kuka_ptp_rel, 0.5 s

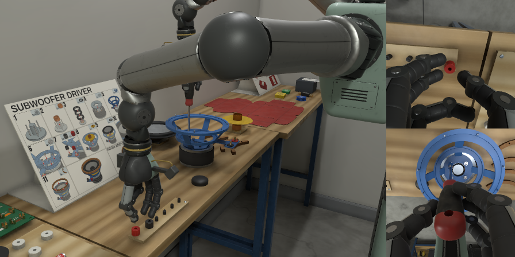R joints 133 -7 -136 82 -44 54 -95, 545 27 1121, -10 -1 -100, 11 -99 0, 26, tips 0 -23 145, 23 11 148, 0 21 146, -23 10 148. L joints 110 75 -126 106 -73 0 29, 431 465 922, -1 0 -100, 1 100 0, 18, tips 0 18 145, 23 -15 147, 0 -17 146, -23 20 108. Torso joints 784. Base. Camera -15 1076 1380, 43 -84 -32, -88 -47 3

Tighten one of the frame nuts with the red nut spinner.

R: PTP_REL {A1 2.83, A2 -3.41, A3 -1.68, A4 1.96, A5 1.37, A6 -1.56, A7 -53.40}
R: GRIP(11.4)
L: PTP_REL {A1 -0.05, A2 0.01, A3 -0.02, A4 0.04, A5 0.07, A6 -0.06, A7 0.03}
L: GRIP(17.6)
